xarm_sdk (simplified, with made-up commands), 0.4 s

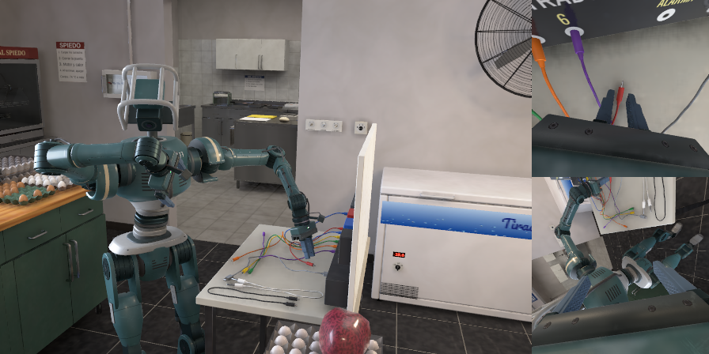R 419 -114 412, -48 61 -62, 35 -52 -78, 110. L 409 460 44, 32 7 -94, 20 -98 -1, 22. Base. Camera 1606 -738 771, -75 61 -24, 63 78 2
right.set_servo_cartesian([418.6, -114.2, 411.8, -128.6, 2.0, 36.7])
right.set_gripper_position(850)
left.set_servo_cartesian([409.2, 460.2, 44.1, -179.5, -19.2, 11.1])
left.set_gripper_position(172)
base.move(0.0, 0.0, 0.0)

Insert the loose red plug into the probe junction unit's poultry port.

right.set_servo_cartesian([418.4, -114.3, 411.8, -128.6, 2.0, 36.7])
left.set_servo_cartesian([409.3, 459.8, 38.0, -179.5, -19.2, 11.1])
base.move(0.2, 0.1, 0.0)
